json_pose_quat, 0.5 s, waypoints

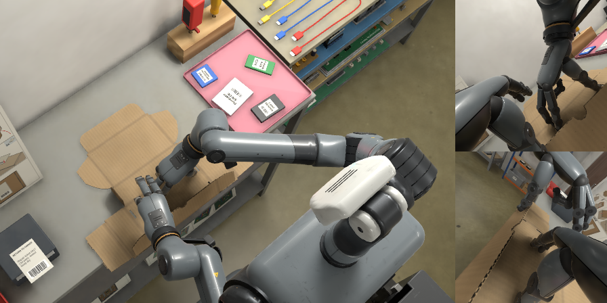R 439 -5 16, 2 2 -100, 9 100 2, 96, tips 17 -13 122, 29 106 123, 6 109 124, -13 40 67. L 420 81 73, 44 -14 -89, -85 25 -46, 96, tips 16 20 118, 29 -106 123, 6 -107 125, -13 -40 67. Camera 49 386 1544, 22 -33 -92, -66 -74 11
{"right": {"position": [0.439, -0.005, 0.016], "rotation": [0.011, 0.045, 0.999, 0.011], "gripper": 0.096, "thumb": [0.017, -0.013, 0.122], "index": [0.029, 0.106, 0.123], "middle": [0.006, 0.109, 0.124], "ring": [-0.013, 0.040, 0.067]}, "left": {"position": [0.420, 0.081, 0.073], "rotation": [0.138, -0.581, 0.779, -0.190], "gripper": 0.096, "thumb": [0.016, 0.020, 0.118], "index": [0.029, -0.106, 0.123], "middle": [0.006, -0.107, 0.125], "ring": [-0.013, -0.040, 0.067]}}

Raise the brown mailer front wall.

{"right": {"position": [0.436, -0.006, 0.005], "rotation": [0.001, 0.044, 0.999, -0.009], "thumb": [0.017, -0.015, 0.121], "index": [0.029, 0.106, 0.124], "middle": [0.006, 0.109, 0.125]}, "left": {"position": [0.445, 0.080, 0.045], "rotation": [0.128, -0.596, 0.774, -0.171], "gripper": 0.095, "thumb": [0.018, 0.001, 0.125], "index": [0.030, -0.106, 0.124]}}
